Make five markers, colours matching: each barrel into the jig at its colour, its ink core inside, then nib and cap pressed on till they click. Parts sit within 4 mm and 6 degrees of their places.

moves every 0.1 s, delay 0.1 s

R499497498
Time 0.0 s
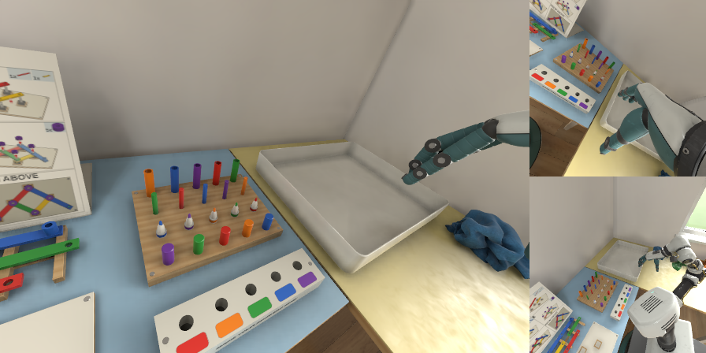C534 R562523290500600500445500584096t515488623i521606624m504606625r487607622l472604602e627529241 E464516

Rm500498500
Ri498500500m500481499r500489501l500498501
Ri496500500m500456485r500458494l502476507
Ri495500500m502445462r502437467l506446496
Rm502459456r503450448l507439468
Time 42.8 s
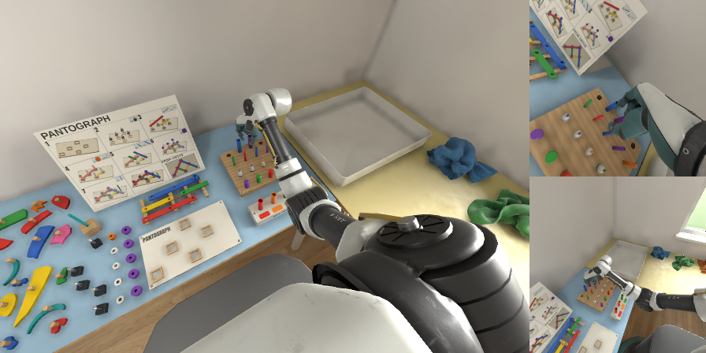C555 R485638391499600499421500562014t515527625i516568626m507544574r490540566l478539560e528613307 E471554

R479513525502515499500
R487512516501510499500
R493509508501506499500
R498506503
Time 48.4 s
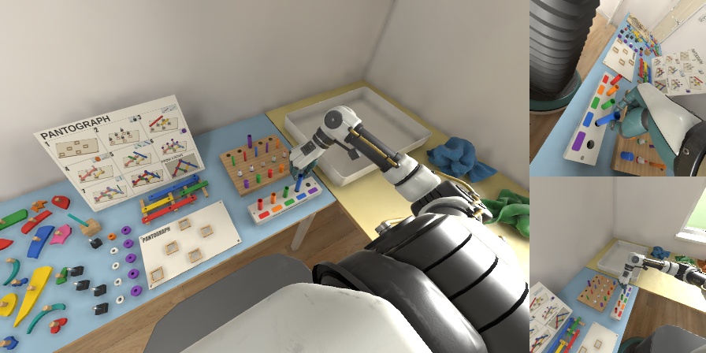C555 R533641351500600500408500461005t515532624i516560626m507544567r490541560l479541554e595593296 E471554

hold
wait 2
R498499500t502506498m500500499r500501499
hold
hold
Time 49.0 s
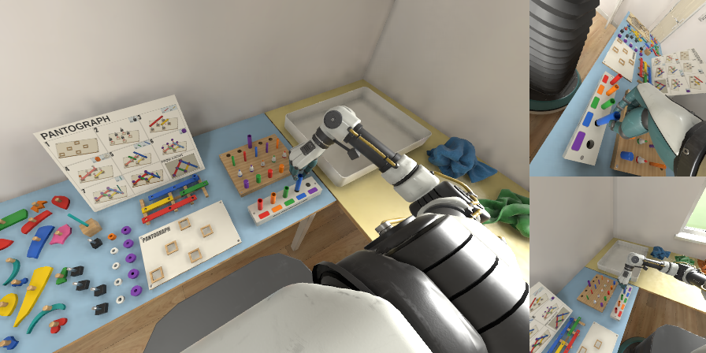C555 R532641351500600500408500461005t516532624i516560626m507544567r490541559l479541554e595594296 E471554

hold
R500500499
R500502499
R500504500
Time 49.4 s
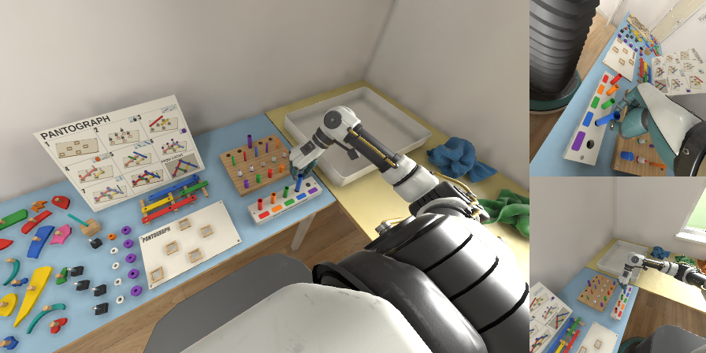C555 R533642351500600500408500462005t516532624i516560626m507544566r490542559l479541553e595594296 E471554

R500504500
R499504500t499506499
R499504499
R499504499
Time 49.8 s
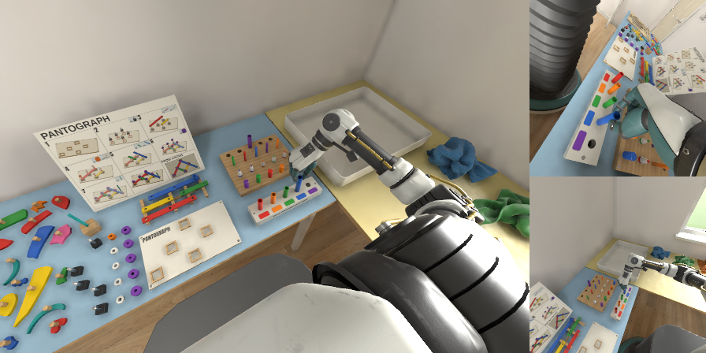C555 R533644351500600500408500461005t516532624i516560626m507544566r490542559l479541553e593596295 E471554

R499502499
R499500499
hold
hold
R499506500500500499500
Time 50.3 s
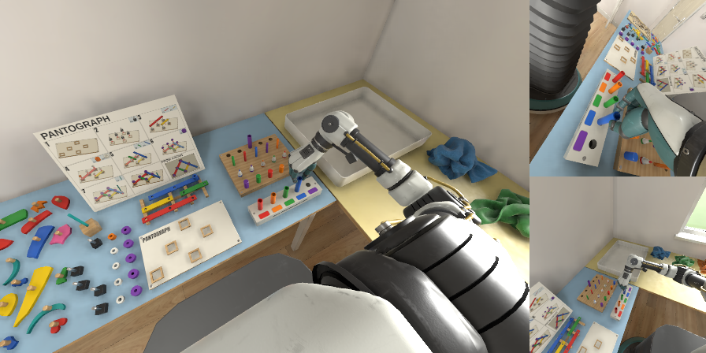C555 R533646351500600500408500462005t515532624i516560626m507544566r490542559l479541553e593597295 E471554

R499512500500500498500
R499512499
R500508499t501505499i501496499
R500505499t500502500i500499500
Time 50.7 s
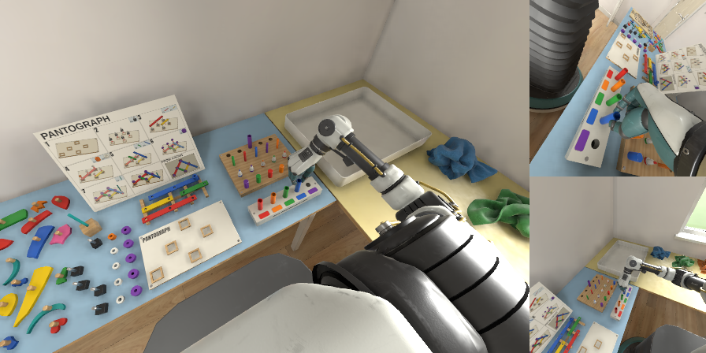C555 R533649351501600500408501461005t515532624i516560626m507544566r490542559l479541553e590601294 E471554

R499502500t500499500i500501500
Rt500497500i499503500
R499498499t500500499i500499500
R499491499500501500500t500499500i500501500
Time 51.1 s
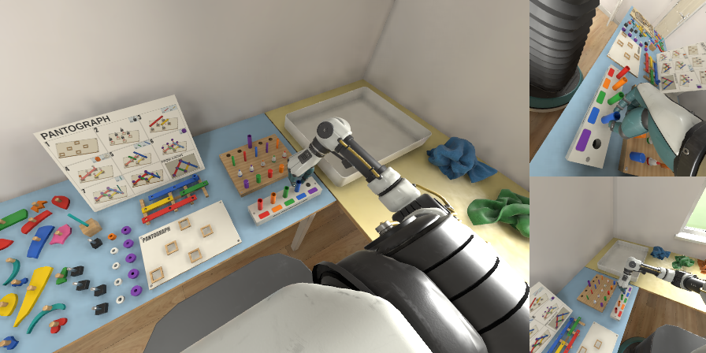C555 R533652351501600500408501462008t515530625i516561626m507544566r490542559l479541553e589602294 E471554

R499483500500504500500t500496500i500506500m500500502r500500502l500500502
R497472504501509500500m500500505r500499505l500500503
R493465508500515500500t500497500m500500505
R486468516500518500500m499500505r500499504
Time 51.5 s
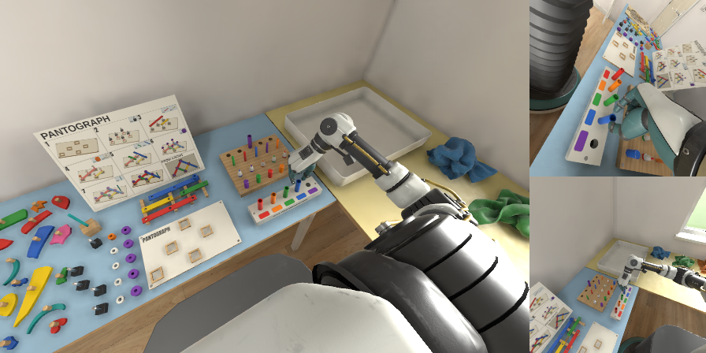C555 R532645352501600500405501468013t515527624i516566626m507544568r490541561l478541555e593597295 E471554

R479475523500518500500l500500502
R475483528500518500500i499499499r500500502
R474489531500518500500m500500501l500499501
R473494532501518500500m500500501l501498502
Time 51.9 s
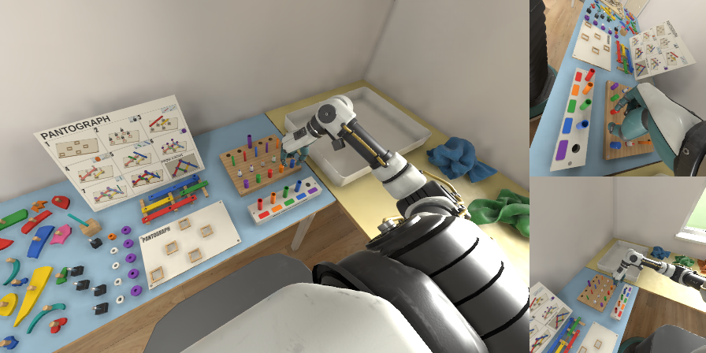C555 R525634362501600499400501494015t515526624i516568626m506544573r491540565l478541558e588599299 E471554

R474497532501518500500
R474499532501519500500l500499501
R474501532501518500500
R473504531501518500500
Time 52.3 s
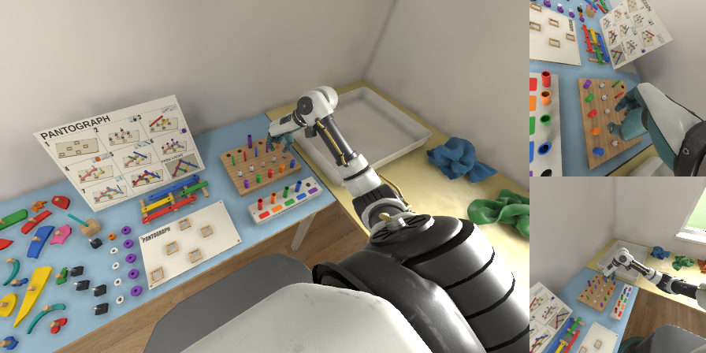C555 R514633376500600499403501522014t515526624i515567625m506544574r491541566l479539559e567609304 E471554

R474505531501518500500
R474506531501518499500
R475507531501518499500
R475509530502518500500
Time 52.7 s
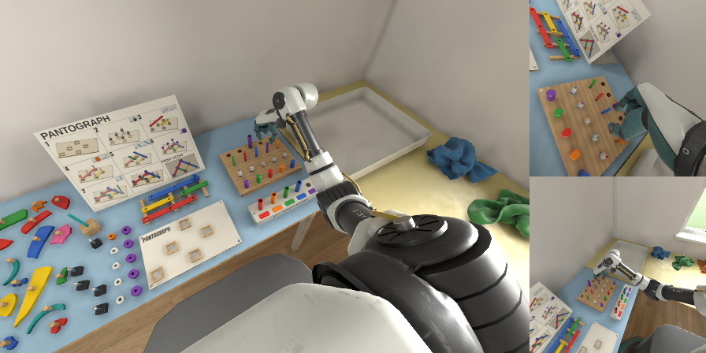C555 R504635388500600499411500545014t515526624i515567625m506544574r491541566l478539559e546611309 E471554

R476510529502518500500
R477512528501518499500
R478513526501516499500
R485512517502512499500
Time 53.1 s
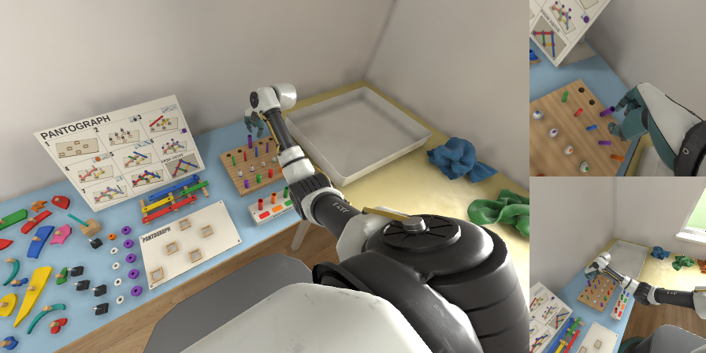C555 R492640404499600499428500570014t515526624i515567625m506544574r491541566l478539559e529607313 E471554

R492510509502507499500
R497507503501503500500
R500503500
R501501499
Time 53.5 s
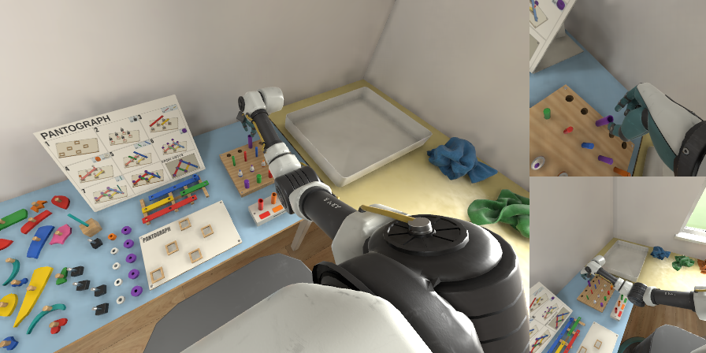C555 R487645409500600500437500578014t515526624i515567625m506544574r491541566l478539559e523604315 E471554

hold
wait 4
R500498498
hold
R500498498
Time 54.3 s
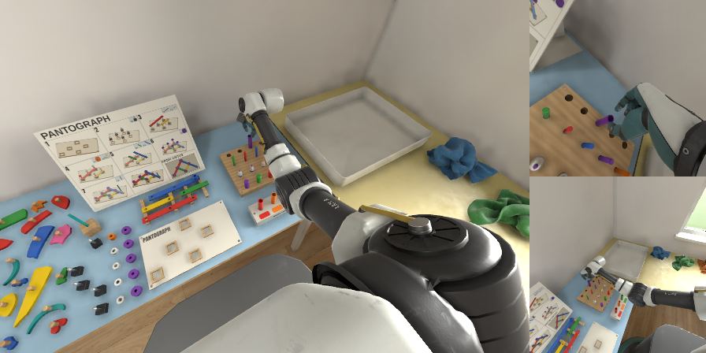C555 R487646409500600500437500578014t515526624i515567625m506544574r491541566l478539559e523605314 E471554

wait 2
R500502499
R500506499
R500510498
R500511498t500505500i500496500
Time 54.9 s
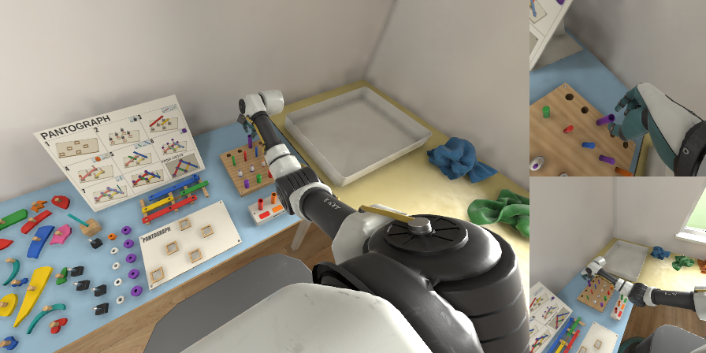C555 R488647409500600500437500578014t515526624i515567625m506544574r491541566l478539559e523605314 E471554

R500509498
R499506499t500505500i500496500
Rt500504500i500496500
Rt500504500i500496500
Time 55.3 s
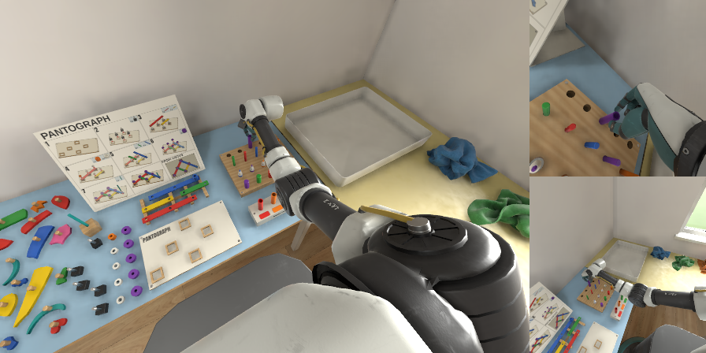C555 R488652409500600500437500578008t515531624i515564625m506544574r491541566l478539559e523605314 E471554

Rt500505500i501496500
Rt500503499i500497499
Rt501505498i501495498m500500497r499500498l501501498
R500497499r500500497
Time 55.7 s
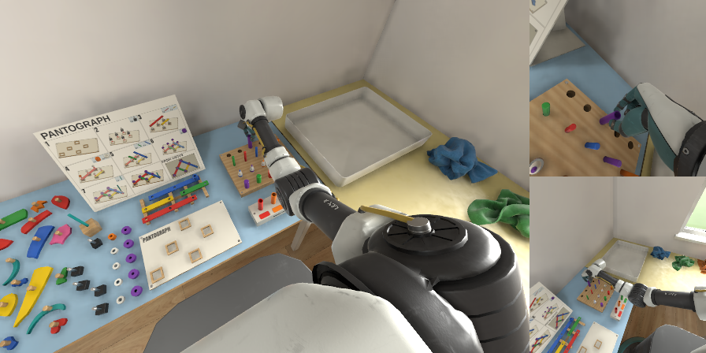C555 R488652409500600500437500578005t515533625i515562626m506544574r491541566l478539559e523605314 E471554

R500491499t500507498i501493498m500500497r500500497l501500497
R500483498500498500500i501494499m500500497r500500497l500500498
R502472496500492500500m500500497r500500497l500500498
R505464494500485500500
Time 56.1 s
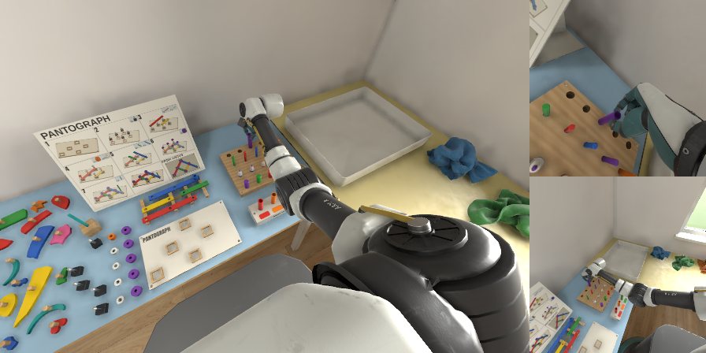C555 R488649409500600500437500577005t515533624i516561625m506544570r490541562l479540556e523605314 E471554

R512464488500482500500m500500497r500501498l500501498
R519469481500482500500
R524476476500482500500
R527482474499482500500
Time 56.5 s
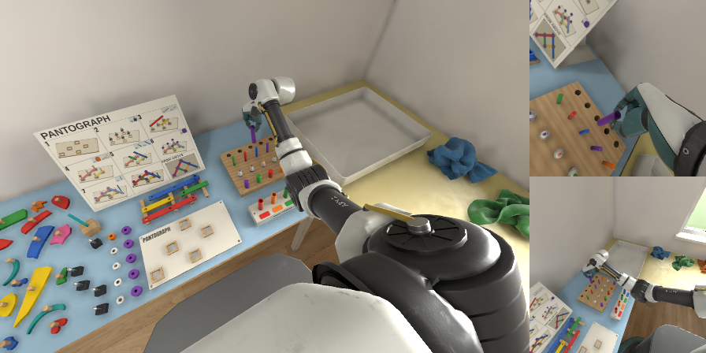C555 R493635404500600501420499560005t515533624i516561626m506544567r490541560l479541554e531605316 E471554

R529488472499482500500
R530491472499482500500
R530494472499482500500
R530496471499482500500
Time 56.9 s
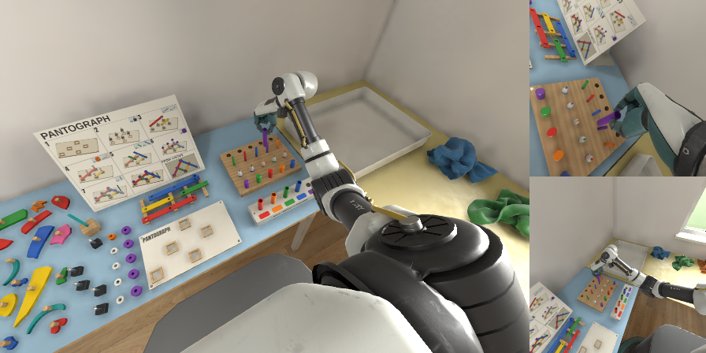C555 R505630393500600501407500537004t515533624i516561626m506544566r490541560l479541554e547607314 E471554

R530498471499482500500t502506499r500500499
R530500471499482500500
R530501471499482500500
R530503471499482500500
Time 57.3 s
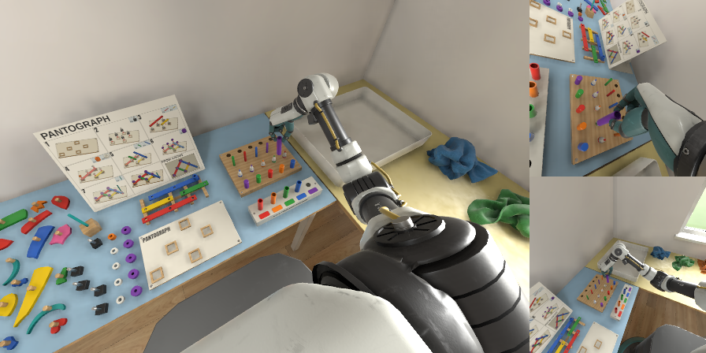C555 R518629382500600501401500510005t516533625i516561626m506544566r490541559l479541554e566604310 E471554

R530504471500482501500
R530506471500482501500
R529507473499483500500
R528509473499483500500
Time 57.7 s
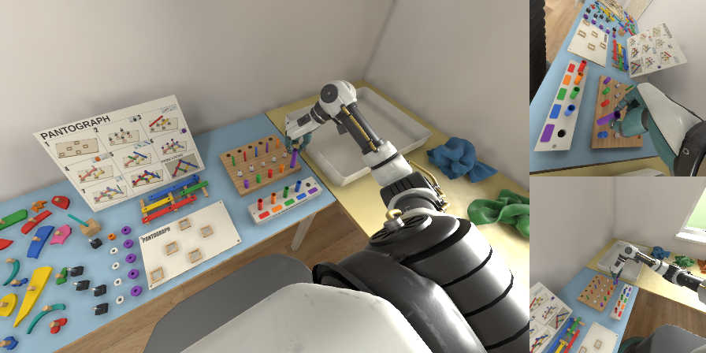C555 R531632369500600501401500483005t516533625i516561626m506544566r490541559l479541554e585597305 E471554

R527512475499483500500
R523514478500485500500
R515513485500489500500
R507511492499493499500
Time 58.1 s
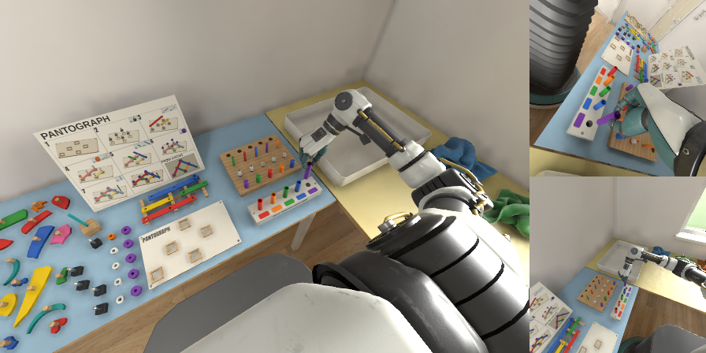C555 R542637359500600501409500459005t516533625i516561626m506544566r490541559l479541554e596588300 E471554

R502507497
R500503499
hold
R499499499
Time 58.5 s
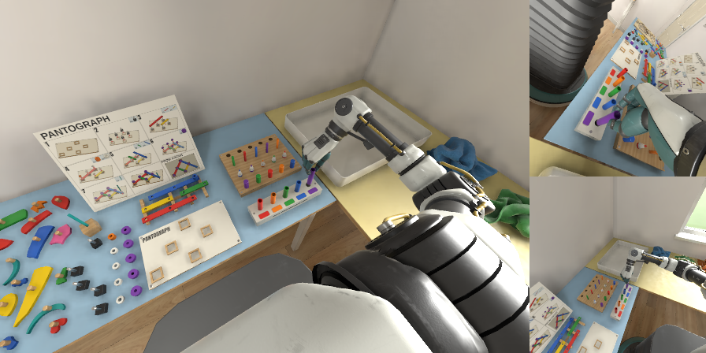C555 R544641357500600500411500454005t516533625i516561626m506544566r490541559l479541554e595590299 E471554

hold
hold
hold
hold
R499499500
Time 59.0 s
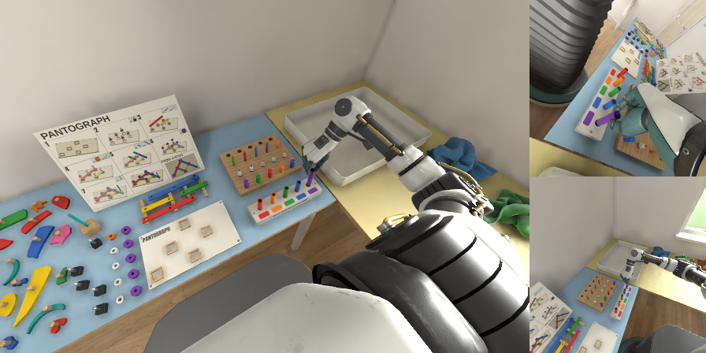C555 R544641357500600500411500454005t516533625i516561626m506544566r490541559l479541554e595590299 E471554

hold
hold
R499498499
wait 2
R499500499
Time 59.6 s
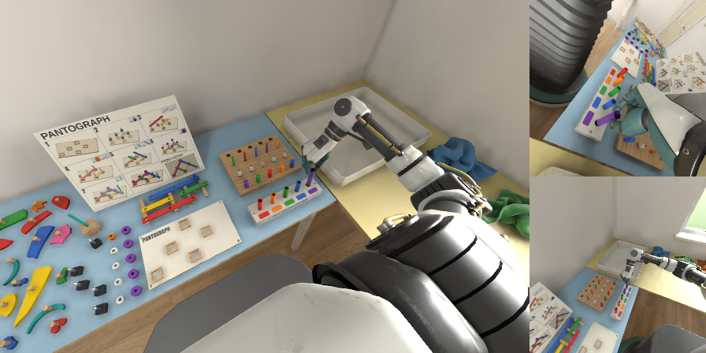C555 R544641357500600500411500454005t516533625i516561626m506544566r490541559l479541554e595591299 E471554

R499502500t499506498
R499504500
R499504499
R499504499501500500500
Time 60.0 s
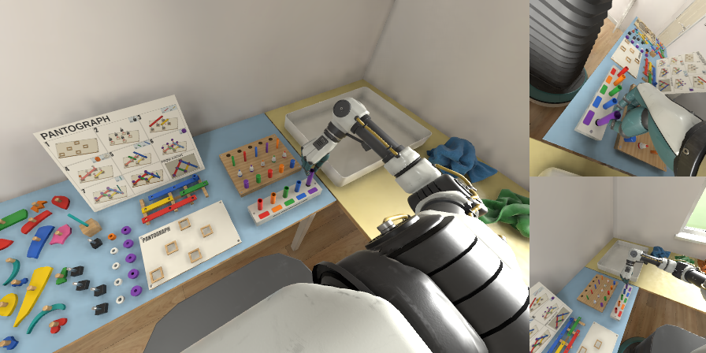C555 R544643357500600500411500454005t515533624i516561626m506544566r490541559l479541554e594592299 E471554

R499504499
R499504499
R500503499
R499498499
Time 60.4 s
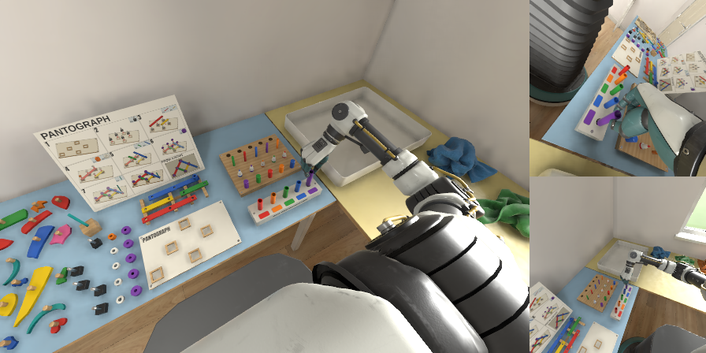C555 R544645358500600500411500454004t515533624i516561626m506544566r490541559l479541554e593593299 E471554

hold
R499499500
Rt501506499i500493498
hold
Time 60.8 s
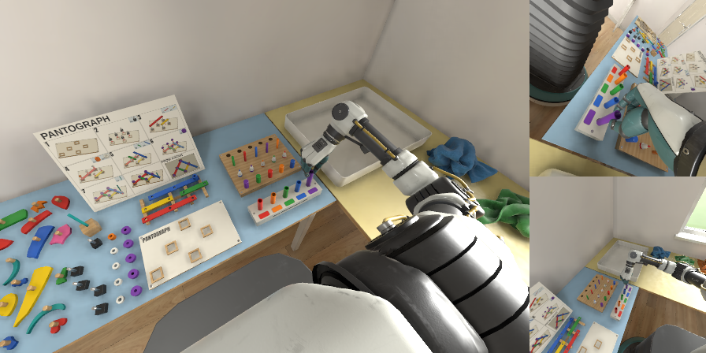C555 R544645357500600500411500454004t515533624i516561626m506544566r490541559l479541554e593593298 E471554

hold
R500494499
R500491499
R500493499
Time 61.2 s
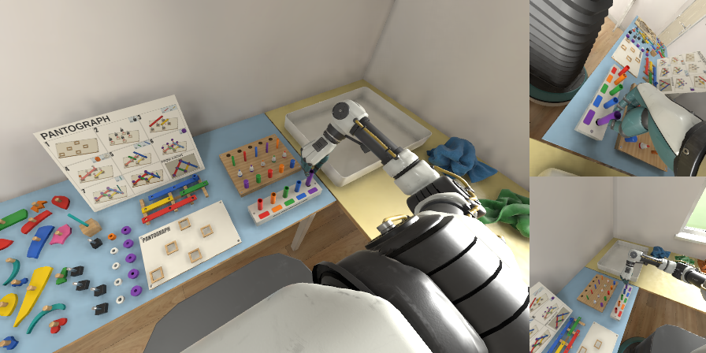C555 R544644358500600501411500454005t515533625i515561626m506544566r490541559l479541554e594593299 E471554

hold
R499498499
hold
hold
R500500498
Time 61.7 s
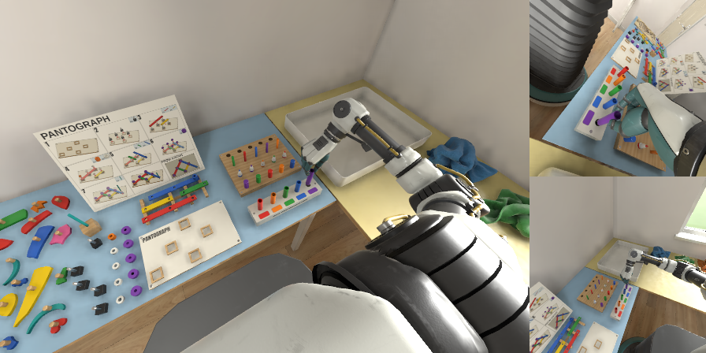C555 R544643357500600500411500454005t515533625i515561626m506544566r490541559l479541554e594591299 E471554

R501502497
R501504498
R500504499
R499504499
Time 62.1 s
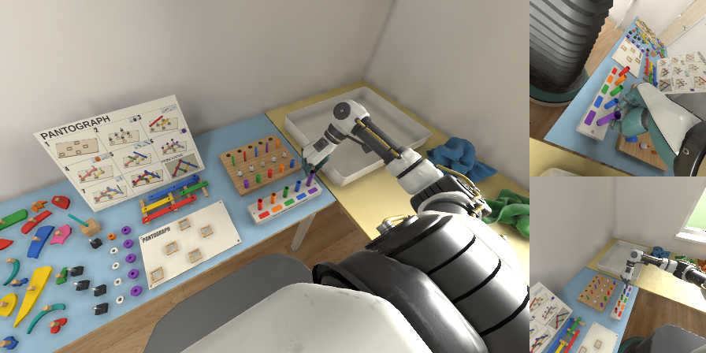C555 R544644357500600500411500454005t515533625i515561626m506544566r490541559l479541554e595592298 E471554

R499503499
hold
hold
R500499500
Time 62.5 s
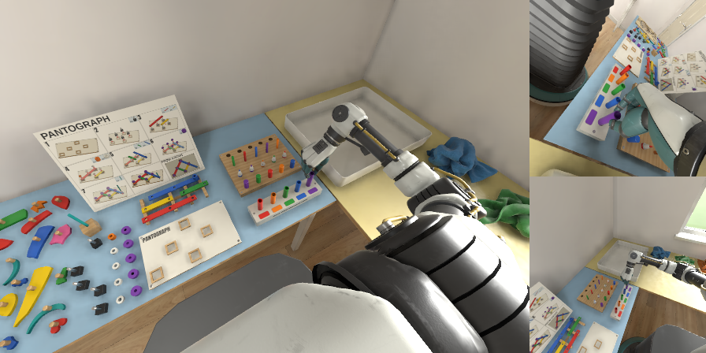C555 R544646357500600500411500454005t515533625i515561626m506544566r490541559l479541554e594593298 E471554

R500505501498500500500
R500511502497500500500
R499512501498500499500
R499508500t501505499i501495499
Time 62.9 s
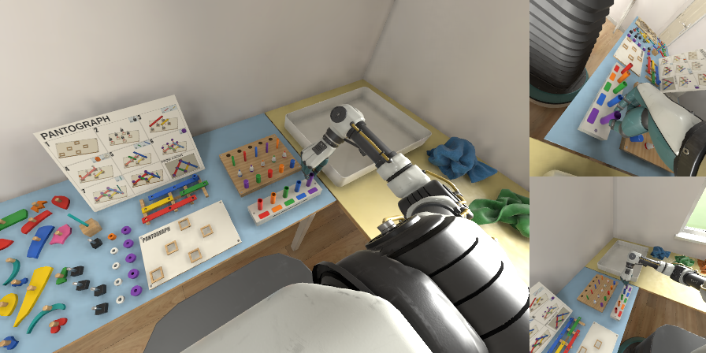C555 R544650358500600498411499454005t515533625i515561626m506544566r490541559l479541554e591596299 E471554

R499504499t500502500i500498500
R499502499500500500500t500499500i500501500
Rt500497500i500503500
R500497499t500495499i500505499
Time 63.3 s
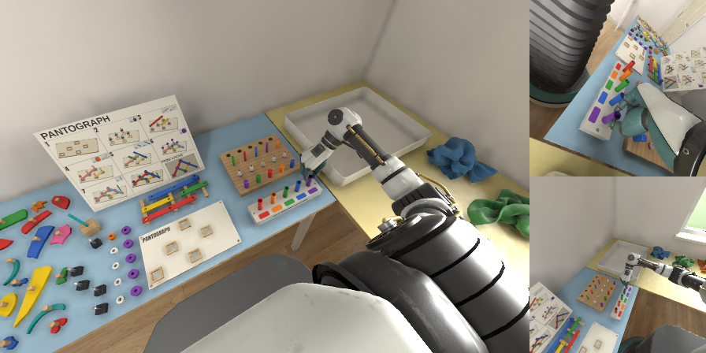C555 R544652358501600497411499454006t515532625i515562626m506544566r490541559l479541554e588599298 E471554

R500491499500501500500t500495499i500505499m500499503r500500502l500499502
R499483499500504500500t500497500i500503500m500498504r500498503l500499504
R495472502500509500500m500498504r500498504
R489465505501514500500i499499500m500499503l501499503
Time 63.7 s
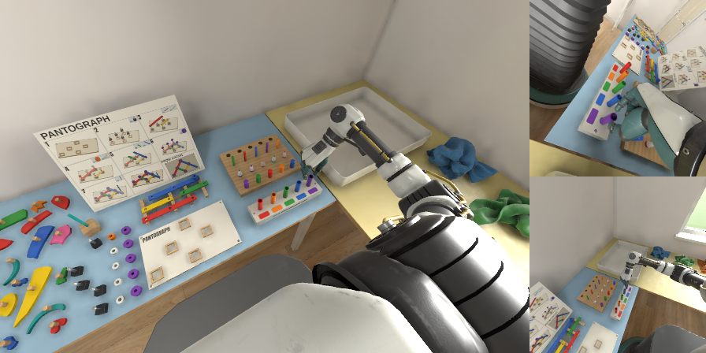C555 R544647358501600497409499458013t515527624i516567625m506542570r490540561l478540556e591596298 E471554

R478467510501517500500r500500502l500500502
R469475514500518500500t500502500m500502504r500501503l500500502
R462484518500518500500t501506499i501496499m500502502r500501502l500500501
R459491520501518500500t500502500i500497500m500502502r500501502
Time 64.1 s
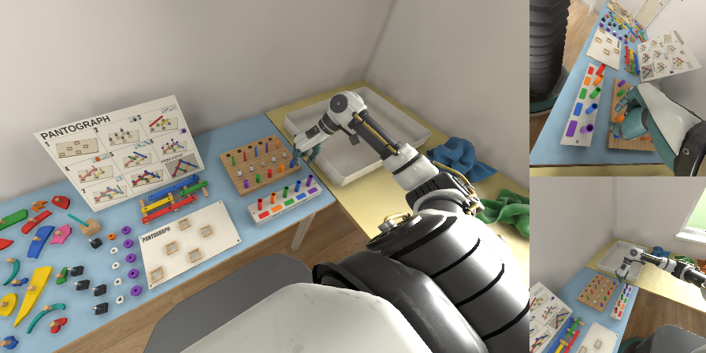C555 R534635363500600498402500482012t515528625i515567625m506543573r491540565l478539559e593592301 E471554

R459497520501518500500t500504499i500497500m500501500r499500500
R459500520501518500500t500499500i500499500m500500501r500500501
R459504520501519500500t500499500
R459506520501519499500
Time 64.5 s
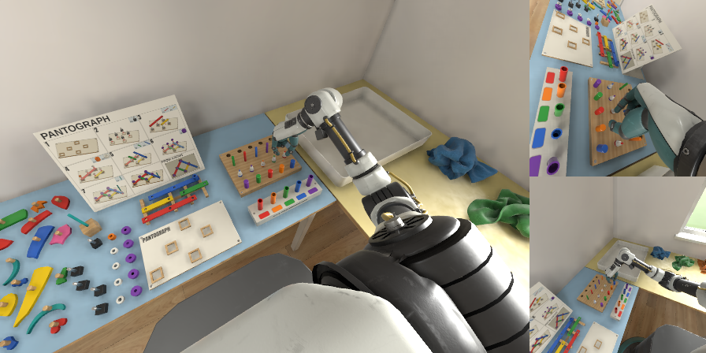C555 R516634372499600498400499509008t515531624i515563625m506543574r490540566l479539559e575605303 E471554

R460508519501518499500
R460509519501518499500
R462511519501518499500
R462513519502519500500
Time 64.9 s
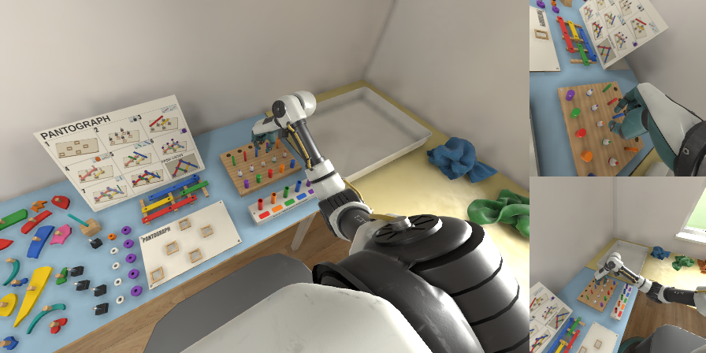C555 R499639381500600498407500536009t515530624i516563625m506543574r491540566l479539559e550614304 E471554

R464515517502518500500
R469515514501515499500
R478514510501511499500
R488511506502507499500
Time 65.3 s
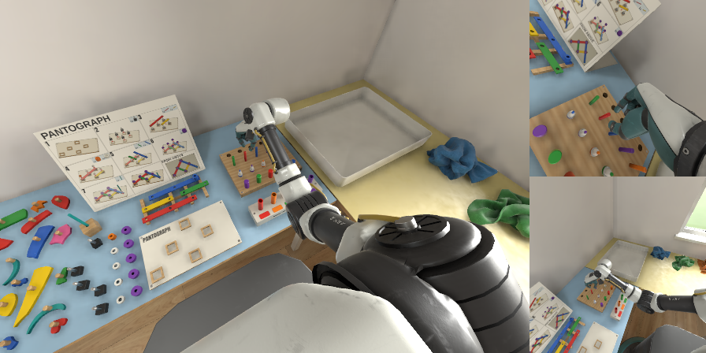C555 R486644388499600499417500556009t515530624i516563625m506543574r491540566l479539559e530615304 E471554

R496508501
R500503499
R501500499500500500500
R500499499
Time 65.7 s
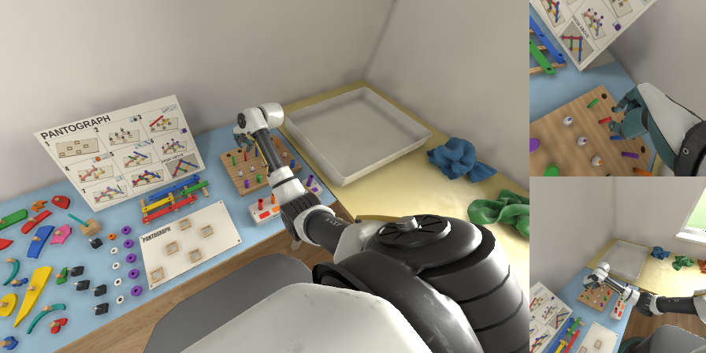C555 R483648390500600500421500561009t515530624i516563625m506543574r491540566l479539559e526616303 E471554

hold
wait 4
R501498498
hold
hold
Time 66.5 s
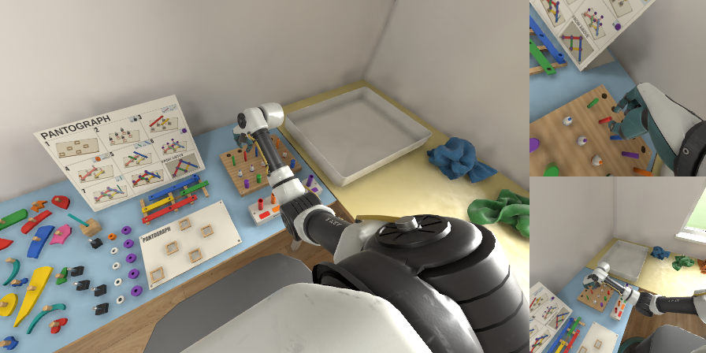C555 R483648390500600500421500561009t515530624i516563625m506543574r491540566l479539559e526615303 E471554

hold
R500502499
R500505498
R500508498
R500509498t500504500i500497500
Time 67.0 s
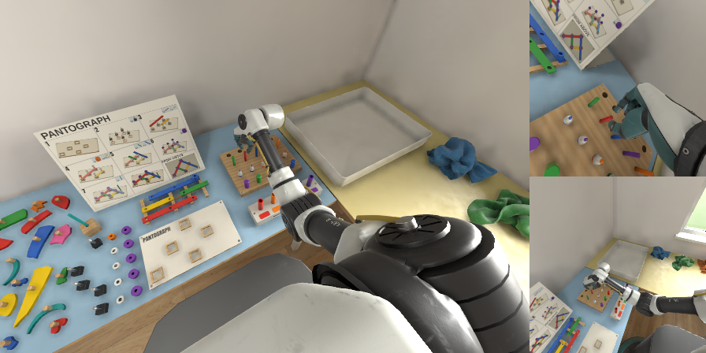C555 R484650390500600500421500561009t515530624i516563625m506543574r491540566l479539559e526616302 E471554

R500508498
R500504499t500504500
Rt499504500i500497500
R499499499t499504500i500497501
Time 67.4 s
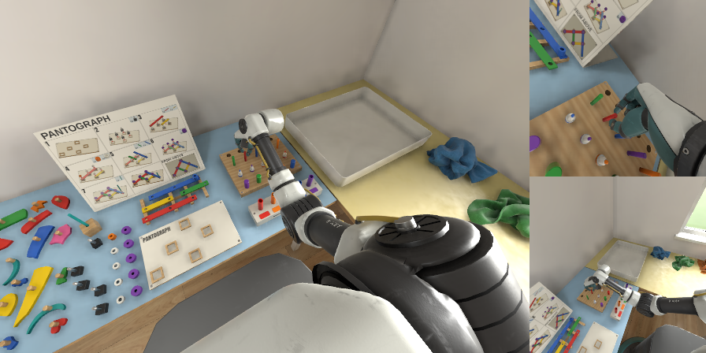C555 R484654389500600500421500561004t515533624i516561625m506543574r491540566l479539559e527616301 E471554

Rt500504500i500497501
Rt500504500i500495500
R500498499t501503499i501496498m500500499r500500499
R500497499t501505498i501494497m500500497r500500497l500500498
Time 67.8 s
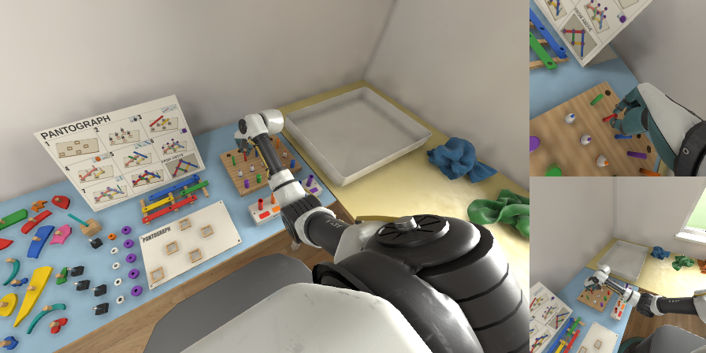C555 R484654390500600500421500561000t515537625i516559626m506543574r491540566l479539559e527616301 E471554

R500492499i501495498l501500497
R500483499500498500500t501508498i501494499m500500497r500500497
R500470496500493500500m500500497r499500497l501501498
R501461492500488500500t500507498i501493498m500500497l500500498
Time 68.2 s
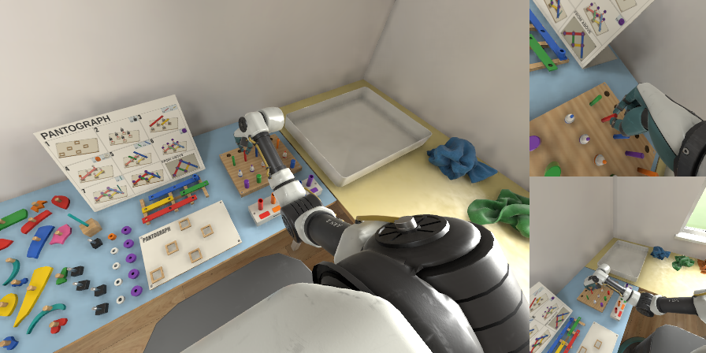C555 R484651390500600500420500560000t515537624i516558625m506544571r491540563l479539557e527616302 E471554

R504459482500484500500m500500497r500500497l500500498
R507461472500483500500
R509468463500482500500
R510475458500482500500m500500498r500501499l500501499
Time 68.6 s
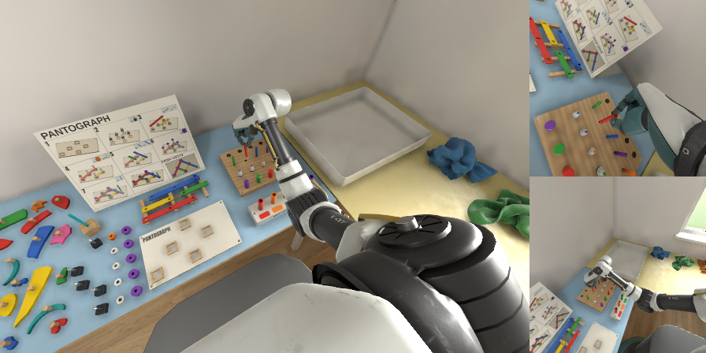C555 R485635383500600500409500542000t514537624i516557626m507544568r490540560l479539555e531615304 E471554

R511481455499483500500
R512486453499483500500
R512491452499482500500
R512494451498482500500
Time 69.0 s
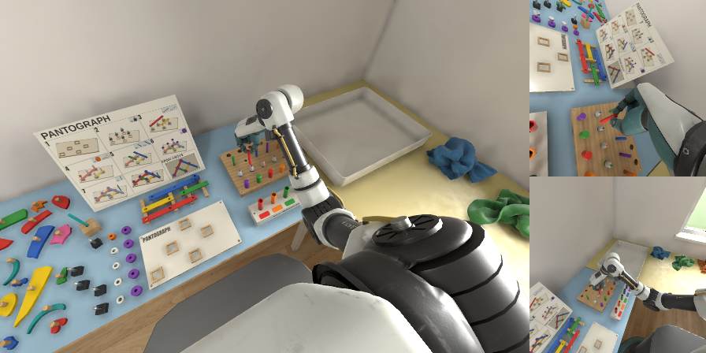C555 R490627367500600501402500521000t514537624i516557626m507544566r490541559l479540554e541618300 E471554

R512497450498482500500t502506498r499501500
R511499452499483500500
R510503457499485500500
R508506464499487500500
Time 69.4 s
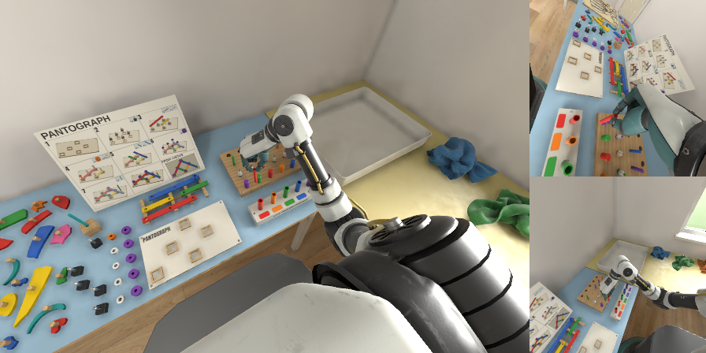C555 R496625344500600501400500491000t515537624i516557626m507544566r490541559l478541554e555620294 E471554

R505507476499491500500
R501507487499495500500
R499506495
R499503498
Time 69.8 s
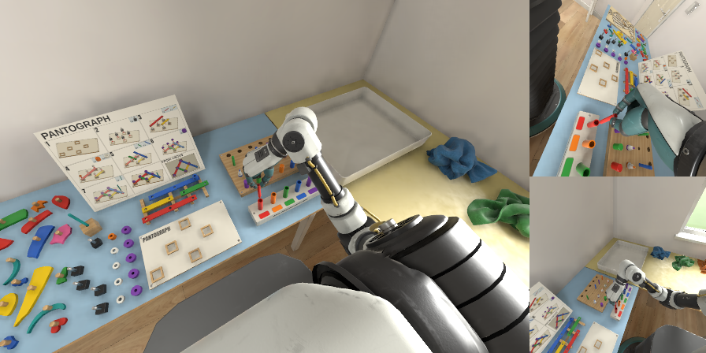C555 R498628333500600501403500477000t515537624i516557626m507544566r490542559l478541554e561621288 E471554

hold
hold
hold
hold
R498500500
